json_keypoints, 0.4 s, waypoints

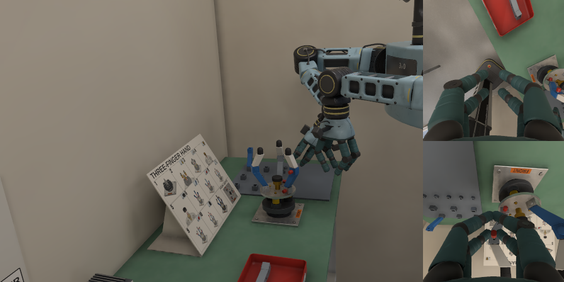R 414 -104 181, 55 -16 -82, 28 96 0, 0, tips 19 -6 130, 19 4 130, -19 12 131, -19 -11 131. L 383 250 290, 0 0 -100, 64 -77 0, 17, tips 19 17 131, 19 -16 131, -19 -16 131, -19 16 131. Base. Camera 656 1178 674, 5 -96 -29, -100 -2 -10
{"right": {"points": [347.8, -84.8, 279.6, 410.9, -113.8, 181.2, 416.4, -94.5, 181.1], "thumb": [18.6, -6.2, 129.9], "index": [18.6, 4.4, 130.2], "middle": [-18.6, 11.6, 131.0], "ring": [-18.6, -10.9, 130.8]}, "left": {"points": [383.1, 250.8, 410.0, 395.0, 236.2, 290.1, 371.6, 264.4, 290.0], "thumb": [18.6, 16.6, 130.7], "index": [18.6, -16.3, 131.2], "middle": [-18.6, -15.9, 130.7], "ring": [-18.6, 16.2, 131.4]}, "base": [0.0, 0.0, 0.000]}

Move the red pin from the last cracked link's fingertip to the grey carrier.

{"right": {"points": [360.8, -95.5, 279.6, 391.3, -144.0, 173.7, 397.1, -125.0, 168.6], "thumb": [18.6, 3.9, 124.8], "index": [18.6, -12.6, 120.1], "middle": [-18.6, -8.3, 121.2], "ring": [-18.6, 8.5, 121.0]}, "left": {"points": [383.1, 250.9, 409.8, 395.0, 236.4, 289.9, 371.7, 264.5, 289.8], "thumb": [18.6, 16.6, 130.5], "index": [18.6, -16.0, 130.6], "middle": [-18.6, -16.8, 130.9], "ring": [-18.6, 16.1, 131.5]}, "base": [-0.2, -0.2, 0.000]}
